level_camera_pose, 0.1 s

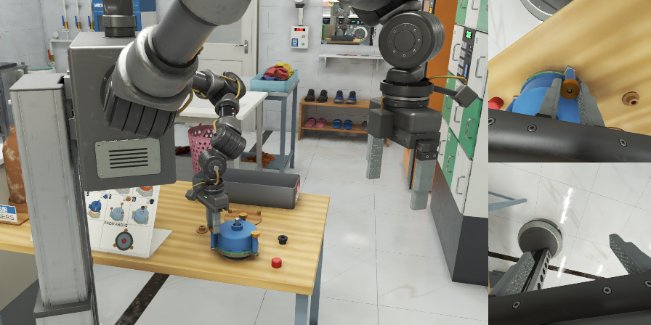R 223 259 649, 0 100 0, 26 0 -96, 110. L -90 668 1310, 0 100 0, -54 0 84, 25. Base. Camera 765, 0 33 94, 100 -1 0
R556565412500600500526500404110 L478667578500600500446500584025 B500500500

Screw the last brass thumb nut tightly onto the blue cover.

L477667578500600500429500570040
